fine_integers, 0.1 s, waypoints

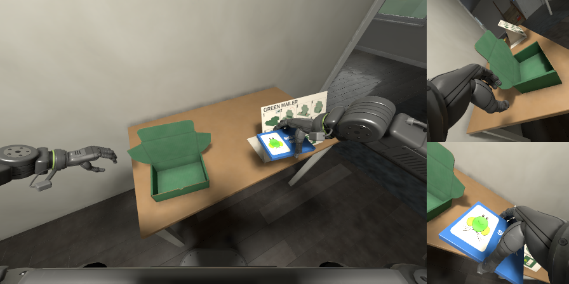R 440 -237 310, 1 15 -99, 96 26 5, 81, tips 14 -20 98, 18 94 101, 4 93 103, -10 93 101, -24 87 86. L 415 392 205, 17 -20 -97, -62 74 -26, 36, tips 13 -15 104, 18 -63 105, 4 -63 105, -11 -64 102, -23 -66 92. Base. Head 0 49. Camera 129 -1 661, 66 0 -75, 0 -100 0
43994,-23674,31041,-18508,-24280,-1960,8060,1386,-1973,9840,1820,9394,10126,393,9346,10333,-1048,9332,10075,-2380,8714,8620,41508,39188,20522,-10390,28430,-3736,3585,1284,-1474,10408,1802,-6319,10492,375,-6320,10499,-1069,-6387,10210,-2299,-6566,9203,0,0,0,-25,8510

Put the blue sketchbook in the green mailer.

44174,-17624,28157,-18617,-24250,-1962,8060,1129,-1625,9932,1813,8313,10447,438,8676,10438,-1006,8772,10250,-2378,8726,8646,41562,39189,20495,-10370,28487,-3677,3569,1281,-1444,10404,1735,-6270,10497,378,-6324,10495,-1064,-6323,10205,-2291,-6572,9200,2,34,-6,-162,8510
